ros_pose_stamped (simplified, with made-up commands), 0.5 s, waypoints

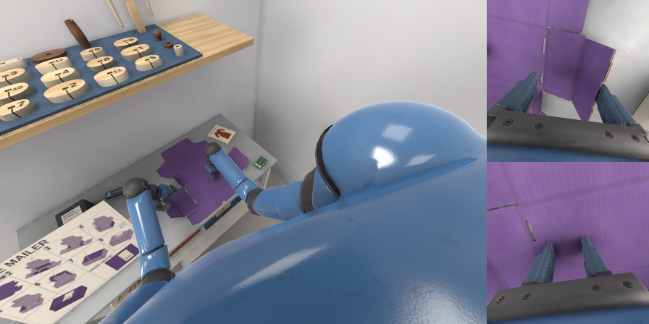R 533 -159 857, -1 7 -100, -14 99 7, 45. L 495 96 930, 3 -20 -98, -14 97 -21, 94. Base. Head -34 57. Camera 86 -39 1675, 45 -30 -84, -56 -83 0
right_pose: {position: {x: 0.5332, y: -0.1588, z: 0.8567}, orientation: {x: 0.071, y: -0.997, z: -0.037, w: 0.000}}
right_gripper: {position: 0.0446}
left_pose: {position: {x: 0.4951, y: 0.0962, z: 0.9296}, orientation: {x: -0.072, y: 0.992, z: -0.103, w: 0.008}}
left_gripper: {position: 0.0939}
base: {forward: 0.0000, left: 0.0000, turn_left: 0.000}
head: {pan: -0.598, tilt: 1.000}

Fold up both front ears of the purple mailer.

right_pose: {position: {x: 0.4991, y: -0.2010, z: 0.8920}, orientation: {x: 0.072, y: -0.996, z: -0.043, w: 0.003}}
right_gripper: {position: 0.0447}
left_pose: {position: {x: 0.4151, y: 0.1279, z: 0.9217}, orientation: {x: -0.072, y: 0.996, z: -0.043, w: 0.007}}
left_gripper: {position: 0.0449}
base: {forward: 0.0002, left: 0.0000, turn_left: 0.000}
